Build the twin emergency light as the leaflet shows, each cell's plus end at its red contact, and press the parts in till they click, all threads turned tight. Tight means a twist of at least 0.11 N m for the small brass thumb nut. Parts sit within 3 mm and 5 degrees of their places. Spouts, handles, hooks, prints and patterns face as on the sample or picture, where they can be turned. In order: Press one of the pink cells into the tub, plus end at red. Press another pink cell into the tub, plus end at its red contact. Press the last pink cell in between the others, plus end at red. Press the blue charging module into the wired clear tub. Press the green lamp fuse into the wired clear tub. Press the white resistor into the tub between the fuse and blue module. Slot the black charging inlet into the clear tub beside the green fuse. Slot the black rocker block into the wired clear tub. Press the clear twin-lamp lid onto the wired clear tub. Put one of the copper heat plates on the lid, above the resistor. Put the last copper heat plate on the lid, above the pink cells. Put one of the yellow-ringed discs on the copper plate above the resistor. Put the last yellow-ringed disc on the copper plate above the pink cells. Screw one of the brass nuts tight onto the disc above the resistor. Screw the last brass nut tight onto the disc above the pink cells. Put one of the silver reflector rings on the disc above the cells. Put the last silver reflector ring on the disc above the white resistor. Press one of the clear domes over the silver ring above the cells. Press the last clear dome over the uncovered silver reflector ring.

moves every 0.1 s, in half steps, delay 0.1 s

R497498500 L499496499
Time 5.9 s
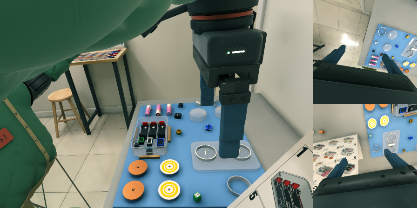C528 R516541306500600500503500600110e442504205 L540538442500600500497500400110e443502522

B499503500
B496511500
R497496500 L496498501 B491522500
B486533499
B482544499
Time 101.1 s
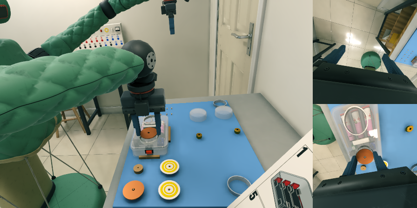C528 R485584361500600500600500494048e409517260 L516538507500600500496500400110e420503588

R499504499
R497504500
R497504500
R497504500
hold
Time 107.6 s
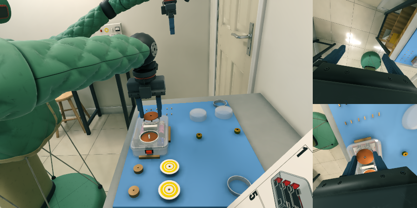C528 R486583384500600500600500494048e424511274 L516538507500600500496500400110e420503588

hold
R499498499
hold
R499498496
hold
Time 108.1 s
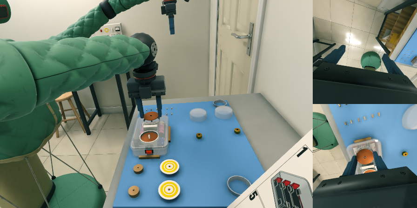C528 R486583383500600500600500494048e424511274 L516538507500600500496500400110e420503588

R499498496
hold
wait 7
R497500500
R497502500
R497504500
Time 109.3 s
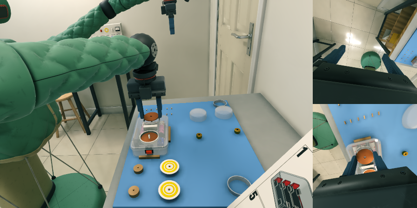C528 R486584383500600500600500494048e424512274 L516538507500600500496500400110e420503588

R497506500
R497506500
R499504499
R499502499
hold
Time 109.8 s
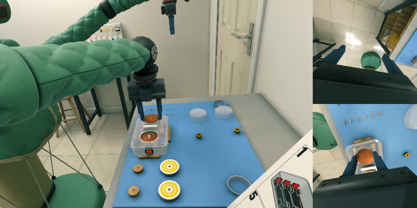C528 R486585383500600500600500494048e425512274 L516538507500600500496500400110e420503588

hold
hold
R499498499500500500510
R499498499500500500509
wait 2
R497490497
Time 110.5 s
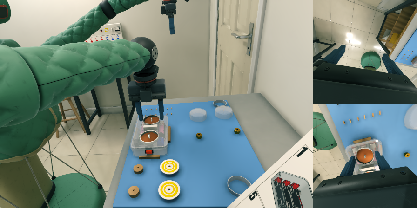C528 R486586383500600500600500494058e425513274 L516538507500600500496500400110e420503588

R497472497
R500464486500500500505
R507470463e486498488
R515484431e472508474
R524492400e457524455
